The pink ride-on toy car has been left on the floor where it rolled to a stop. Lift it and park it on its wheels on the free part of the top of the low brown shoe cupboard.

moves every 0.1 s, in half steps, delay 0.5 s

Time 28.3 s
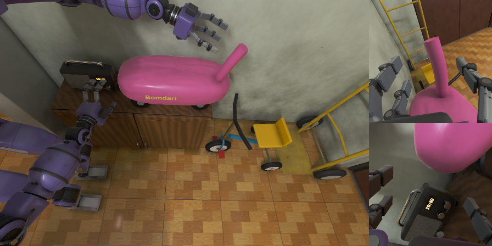C561 R420666378520510597525596485128e388639238 L537602396592527472470501405096e397585428

hold
hold
hold
hold
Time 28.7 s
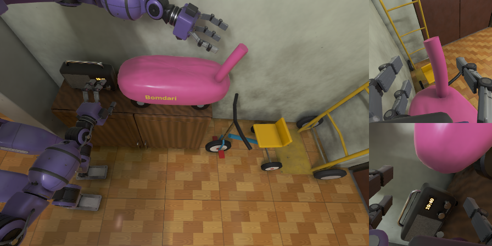C561 R420666378520510597525596485128e388639238 L537602396592527472470501405096e397585428

hold
hold
hold
hold
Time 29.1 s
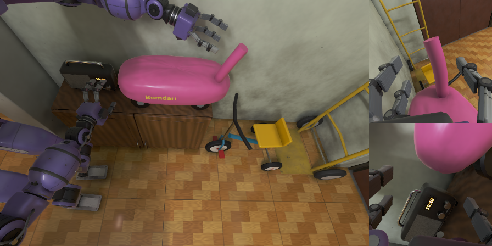C561 R420666378520510597525596485128e388639238 L537602396592527472470501405096e397585428

done
